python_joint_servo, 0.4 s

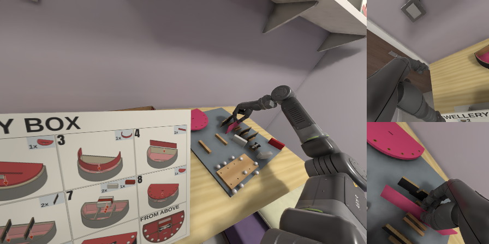R joints 141 96 -100 69 100 -79 -35, 438 -673 60, 0 0 -100, 99 15 0, 0, tips 15 40 124, 24 54 126, 7 54 125, -10 40 60, -21 40 54. L joints 150 17 -66 69 85 -115 51, 510 83 405, 0 0 -100, -100 0 0, 96, tips 15 12 123, 23 -106 124, 6 -106 125, -10 -40 67, -21 -39 60. Torso joints 95. Base. Head -38 22. Camera 230 -60 387, 57 -57 -59, -59 -78 20
right.servo_j([2.458, 1.669, -1.747, 1.213, 1.751, -1.378, -0.608])
right.gripper.move(0.000)
right.move_thumb(0.015, 0.040, 0.124)
right.move_index(0.024, 0.054, 0.126)
right.move_middle(0.007, 0.054, 0.125)
right.move_ring(-0.010, 0.040, 0.060)
right.move_little(-0.021, 0.040, 0.054)
left.servo_j([2.622, 0.303, -1.153, 1.201, 1.485, -2.012, 0.898])
left.gripper.move(0.096)
left.move_thumb(0.015, 0.012, 0.123)
left.move_index(0.023, -0.106, 0.124)
left.move_middle(0.006, -0.106, 0.125)
left.move_ring(-0.010, -0.040, 0.067)
left.move_little(-0.021, -0.039, 0.060)
torso.move(0.095)
base.move(0.000, 0.000, 0.000)
head.move(-0.670, 0.387)

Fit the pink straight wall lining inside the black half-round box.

right.servo_j([2.470, 1.649, -1.709, 1.194, 1.734, -1.425, -0.599])
right.move_thumb(0.016, 0.048, 0.122)
right.move_index(0.023, 0.050, 0.124)
right.move_middle(0.006, 0.050, 0.123)
right.move_ring(-0.010, 0.041, 0.059)
right.move_little(-0.021, 0.041, 0.052)
left.move_middle(0.005, -0.106, 0.125)
left.move_ring(-0.010, -0.040, 0.066)
